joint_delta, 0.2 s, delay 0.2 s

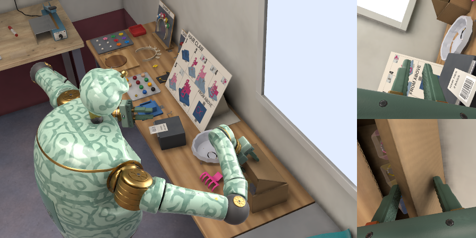R joints 74 35 -71 109 77 -112 21, 564 -161 131, 52 -8 -85, 84 -15 53, 55. L joints 95 96 -139 132 -98 -46 92, 386 277 169, 81 -59 1, -6 -10 -99, 21. Torso joints 297. Base. Camera -261 -1221 1479, 35 68 -64, 85 -51 -8

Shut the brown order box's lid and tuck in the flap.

R536481509419687459474518 L294487578388407331577500 B500500500
